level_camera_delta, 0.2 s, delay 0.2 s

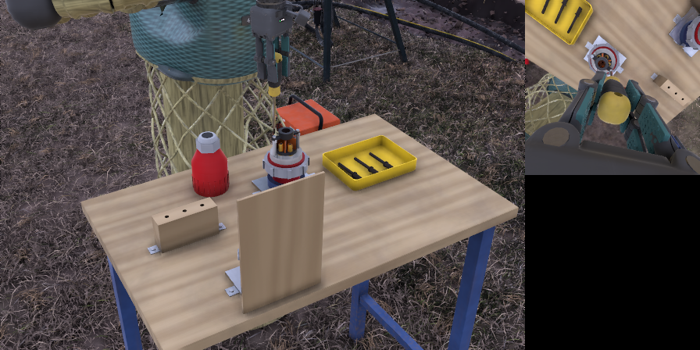R 13 587 1335, 2 100 -2, -65 0 -76, 31. Base. Camera 913, -1 54 84, 100 2 0

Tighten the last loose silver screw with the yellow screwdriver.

R501500501500404500491 B500500500
